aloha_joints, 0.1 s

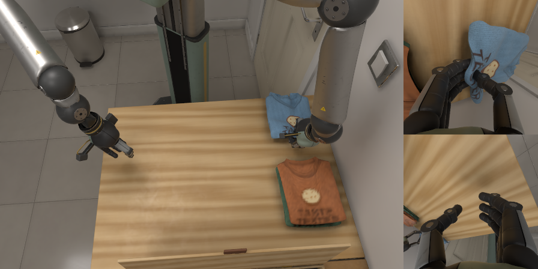R joints 89 -13 -113 68 -54 15 -99, 466 209 134, -11 26 -96, 6 -96 -27, 32, tips 0 -26 145, 23 24 146, 0 24 147, -23 24 146. L joints -22 104 -58 90 -29 28 126, 58 630 48, -33 -25 -91, -72 -55 42, 3, tips 0 10 144, 23 -5 146, 0 -10 147, -23 -5 145. Torso joints 856. Base. Camera 616 627 925, -37 -28 -88, -57 82 -2
[-0.392, 1.810, -1.017, 1.568, -0.501, 0.496, 2.193, 0.02, 0.000, 0.010, 0.144, 0.023, -0.005, 0.146, 0.000, -0.010, 0.147, -0.023, -0.005, 0.145, 1.546, -0.230, -1.965, 1.185, -0.940, 0.257, -1.727, 0.25, 0.000, -0.026, 0.145, 0.023, 0.024, 0.146, 0.000, 0.024, 0.147, -0.023, 0.024, 0.146, 0.856, 0.000, 0.000, 0.000]

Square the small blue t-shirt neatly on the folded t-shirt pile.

[-0.369, 1.836, -1.050, 1.590, -0.452, 0.474, 2.218, 0.00, 0.000, 0.006, 0.142, 0.023, -0.005, 0.145, 0.000, -0.005, 0.145, -0.023, -0.005, 0.145, 1.546, -0.231, -1.965, 1.184, -0.940, 0.257, -1.728, 0.25, 0.000, -0.026, 0.145, 0.023, 0.023, 0.147, 0.000, 0.024, 0.147, -0.023, 0.025, 0.146, 0.856, 0.000, 0.000, 0.000]
